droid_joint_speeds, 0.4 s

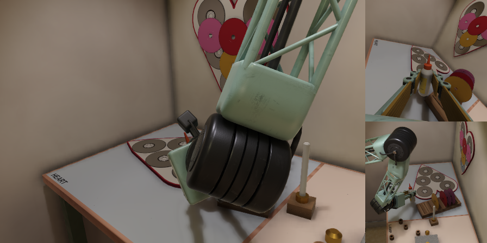R joints 25 61 145 -65 -72 -44, 611 56 119, 57 69 -45, 82 -50 27, 35. Torso joints 230. Camera 192 -330 411, 67 67 -32, 69 -72 -6

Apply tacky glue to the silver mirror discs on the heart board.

[-0.36, -0.24, 0.01, 0.55, 0.27, -0.42, 0.85, 0.000]
